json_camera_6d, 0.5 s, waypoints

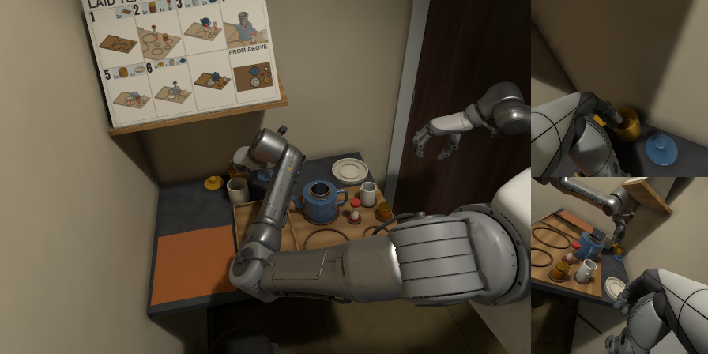R 492 -66 1095, -6 71 71, -96 -24 16, 40, tips 14 23 134, 25 79 135, 6 79 135, -11 79 131. L -36 -22 1189, 22 51 83, 88 27 -39, 84, tips 10 -1 134, 26 -100 136, 7 -101 135, -11 -43 71. Base. Camera 1744, -11 -74 -67
{"right": {"position": [0.492, -0.066, 1.095], "rotation": [-0.279, 0.667, -0.691, -0.959, -0.237, 0.158], "gripper": 0.040, "thumb": [0.014, 0.023, 0.134], "index": [0.025, 0.079, 0.135], "middle": [0.006, 0.079, 0.135], "ring": [-0.011, 0.079, 0.131]}, "left": {"position": [-0.036, -0.022, 1.189], "rotation": [0.420, -0.821, 0.387, 0.880, 0.266, -0.393], "gripper": 0.084, "thumb": [0.010, -0.001, 0.134], "index": [0.026, -0.100, 0.136], "middle": [0.007, -0.101, 0.135], "ring": [-0.011, -0.043, 0.071]}, "base": [0.000, 0.000, 0.000]}

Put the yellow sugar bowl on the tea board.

{"right": {"position": [0.492, -0.066, 1.095], "rotation": [-0.279, 0.666, -0.692, -0.958, -0.238, 0.157], "gripper": 0.040, "thumb": [0.014, 0.022, 0.134], "index": [0.025, 0.079, 0.135], "middle": [0.006, 0.078, 0.135], "ring": [-0.011, 0.080, 0.131]}, "left": {"position": [-0.096, -0.046, 1.226], "rotation": [-0.005, -0.887, 0.463, 0.994, -0.057, -0.097], "gripper": 0.084, "thumb": [0.010, -0.001, 0.134], "index": [0.026, -0.101, 0.136], "middle": [0.007, -0.102, 0.135], "ring": [-0.011, -0.044, 0.071]}, "base": [0.000, 0.000, 0.000]}
